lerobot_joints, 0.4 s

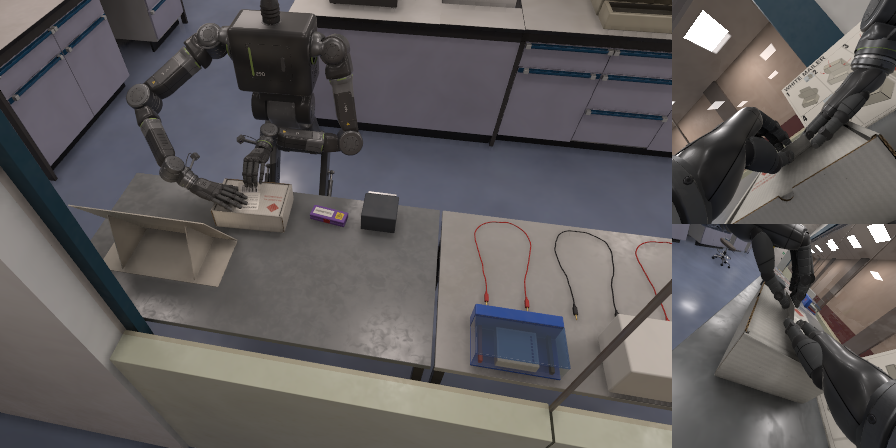R joints 56 45 -81 84 127 -39 -79, 456 -106 32, 6 34 -94, 14 93 35, 32, tips 55 104 75, 27 146 94, 4 155 99, -18 146 96, -40 122 85. L joints 22 16 -75 112 -59 -79 76, 412 -18 114, 77 0 -64, -64 4 -77, 2, tips 15 -37 125, 21 -55 124, 4 -53 124, -12 -52 121, -27 -53 109. Torso joints 384. Base. Camera 1490 495 1236, -64 -12 -76, -17 99 -2
{"right_j1.pos": 55.6, "right_j2.pos": 45.3, "right_j3.pos": -81.0, "right_j4.pos": 83.8, "right_j5.pos": 127.5, "right_j6.pos": -39.1, "right_j7.pos": -78.9, "right_grip.pos": 33, "right_thumb_x.pos": 55.2, "right_thumb_y.pos": 103.8, "right_thumb_z.pos": 74.6, "right_index_x.pos": 27.0, "right_index_y.pos": 145.7, "right_index_z.pos": 94.0, "right_middle_x.pos": 4.2, "right_middle_y.pos": 155.5, "right_middle_z.pos": 99.4, "right_ring_x.pos": -17.9, "right_ring_y.pos": 146.4, "right_ring_z.pos": 95.8, "right_little_x.pos": -39.9, "right_little_y.pos": 122.4, "right_little_z.pos": 85.3, "left_j1.pos": 21.8, "left_j2.pos": 16.1, "left_j3.pos": -75.3, "left_j4.pos": 112.1, "left_j5.pos": -59.2, "left_j6.pos": -79.0, "left_j7.pos": 76.2, "left_grip.pos": 2, "left_thumb_x.pos": 15.2, "left_thumb_y.pos": -37.5, "left_thumb_z.pos": 124.8, "left_index_x.pos": 20.6, "left_index_y.pos": -55.5, "left_index_z.pos": 124.5, "left_middle_x.pos": 4.1, "left_middle_y.pos": -53.3, "left_middle_z.pos": 123.7, "left_ring_x.pos": -11.9, "left_ring_y.pos": -51.9, "left_ring_z.pos": 120.8, "left_little_x.pos": -27.4, "left_little_y.pos": -53.0, "left_little_z.pos": 109.2, "t1.pos": 384.1, "forward.pos": 0.0, "left.pos": 0.0, "turn_left.pos": 0.0}

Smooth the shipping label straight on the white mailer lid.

{"right_j1.pos": 56.7, "right_j2.pos": 44.9, "right_j3.pos": -83.1, "right_j4.pos": 83.4, "right_j5.pos": 125.3, "right_j6.pos": -38.9, "right_j7.pos": -76.6, "right_grip.pos": 16, "right_thumb_x.pos": 55.6, "right_thumb_y.pos": 104.1, "right_thumb_z.pos": 74.4, "right_index_x.pos": 26.0, "right_index_y.pos": 135.4, "right_index_z.pos": 105.4, "right_middle_x.pos": 4.3, "right_middle_y.pos": 146.6, "right_middle_z.pos": 108.2, "right_ring_x.pos": -17.9, "right_ring_y.pos": 140.2, "right_ring_z.pos": 101.9, "right_little_x.pos": -39.6, "right_little_y.pos": 122.0, "right_little_z.pos": 85.9, "left_j1.pos": 21.8, "left_j2.pos": 16.1, "left_j3.pos": -75.3, "left_j4.pos": 112.3, "left_j5.pos": -59.2, "left_j6.pos": -79.1, "left_j7.pos": 75.9, "left_grip.pos": 25, "left_thumb_x.pos": 14.9, "left_thumb_y.pos": -25.3, "left_thumb_z.pos": 123.7, "left_index_x.pos": 20.6, "left_index_y.pos": -65.0, "left_index_z.pos": 125.5, "left_middle_x.pos": 4.1, "left_middle_y.pos": -64.9, "left_middle_z.pos": 124.8, "left_ring_x.pos": -11.9, "left_ring_y.pos": -65.6, "left_ring_z.pos": 121.8, "left_little_x.pos": -27.3, "left_little_y.pos": -67.4, "left_little_z.pos": 109.2, "t1.pos": 383.8, "forward.pos": 0.0, "left.pos": -0.1, "turn_left.pos": 0.0}
